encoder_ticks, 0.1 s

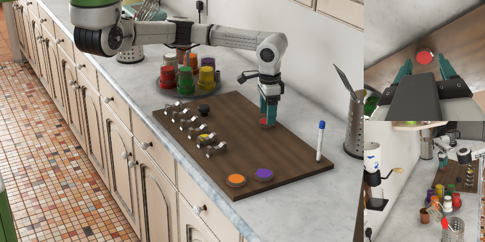R joints -33 74 88 85 -74 -90 -35, 831 -112 955, 0 0 -100, -29 -96 0, 69. Torso joints 489. Base. Camera -70 -1427 1824, 36 79 -49, 90 -43 -3
1670,2889,3053,3017,1209,1022,1653,69,489,0,0,2048

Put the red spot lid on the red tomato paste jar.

1670,2882,3057,3013,1216,1028,1657,69,489,0,0,2048
